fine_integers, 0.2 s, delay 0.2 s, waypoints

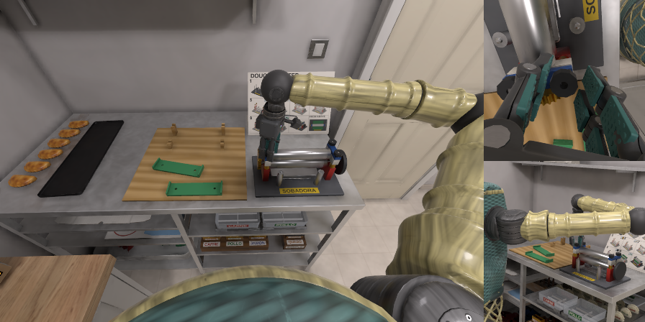R 573 -278 1030, 1 0 -100, -72 70 -1, 37. Base. Head -19 45. Camera 127 -27 1492, 66 -23 -71, -32 -95 0
57254,-27829,103027,-12244,28884,-64,3704,0,0,0,-3304,7914

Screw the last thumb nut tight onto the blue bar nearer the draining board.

57265,-27867,103038,181,31377,-69,2005,4,4,1,-3217,7898
